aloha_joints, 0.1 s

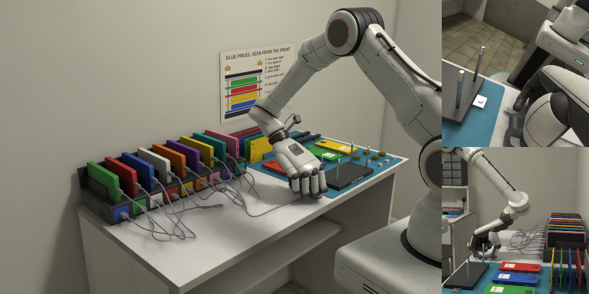R joints 3 47 87 -41 103 151, 525 -89 -3, -4 -15 -99, -100 -1 4, 0, tips 25 50 153, 26 79 156, 9 62 103, -14 57 92, -30 56 83. Torso joints 518. Base. Camera -288 748 572, 79 -51 -34, -55 -84 -2
[0.047, 0.815, 1.521, -0.717, 1.801, 2.641, 0.00, 0.025, 0.050, 0.153, 0.026, 0.079, 0.156, 0.009, 0.062, 0.103, -0.014, 0.057, 0.092, -0.030, 0.056, 0.083, 0.518, 0.000, 0.000, 0.000]

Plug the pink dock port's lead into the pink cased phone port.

[0.046, 0.818, 1.520, -0.719, 1.802, 2.641, 0.00, 0.025, 0.054, 0.153, 0.027, 0.075, 0.154, 0.009, 0.062, 0.098, -0.014, 0.057, 0.088, -0.029, 0.057, 0.079, 0.518, 0.000, 0.000, 0.000]
